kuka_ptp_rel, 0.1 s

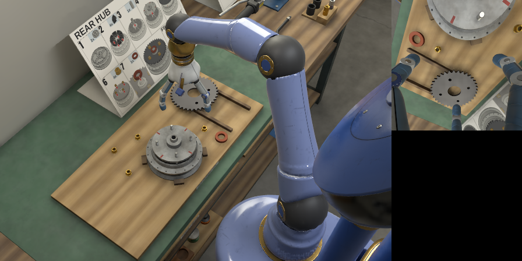R joints 35 30 26 90 -15 67 -9, 517 -137 117, -7 0 -100, 100 7 -7, 131, tips 0 -74 147, 63 36 147, -63 36 147. Torso joints 467. Camera -63 538 1157, 37 -46 -80, -77 -63 0

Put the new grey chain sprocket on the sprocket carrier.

PTP_REL {A1 0.19, A2 3.40, A3 -0.96, A4 -4.93, A5 -0.75, A6 1.95, A7 -1.87}
GRIP(130.6)
